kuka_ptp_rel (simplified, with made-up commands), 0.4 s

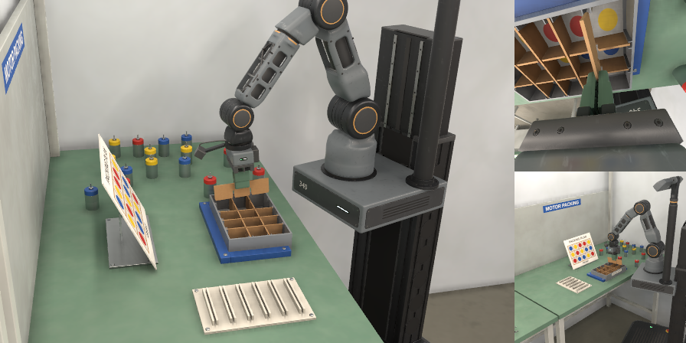R joints 8 16 128 1 41 9, 390 -45 102, -8 3 -100, -32 -95 0, 2. Torso joints 487. Base. Camera 1177 1202 770, -51 -76 -40, -84 54 3

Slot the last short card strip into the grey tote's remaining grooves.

PTP_REL {A1 -0.11, A2 0.73, A3 0.22, A4 0.05, A5 -0.94, A6 0.06}
GRIP(0.0)
